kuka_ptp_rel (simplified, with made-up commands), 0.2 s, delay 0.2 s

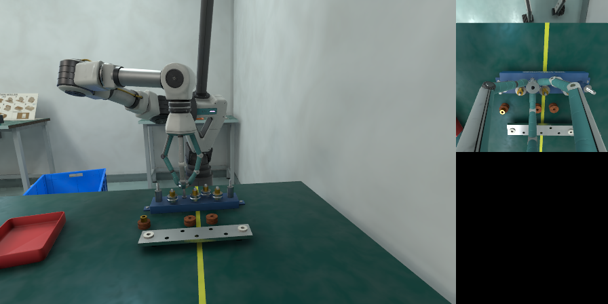R joints 139 50 -108 116 109 -87 16, 615 -214 72, 0 0 -100, 69 72 0, 24, tips 0 -16 199, 16 11 199, -16 11 199. Torso joints 119. Base. Camera 1295 -349 329, -90 37 -24, 38 93 0

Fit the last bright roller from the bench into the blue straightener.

PTP_REL {A1 -0.81, A2 0.09, A3 -0.34, A4 0.35, A5 -0.88, A6 0.73, A7 0.20}
GRIP(8.9)
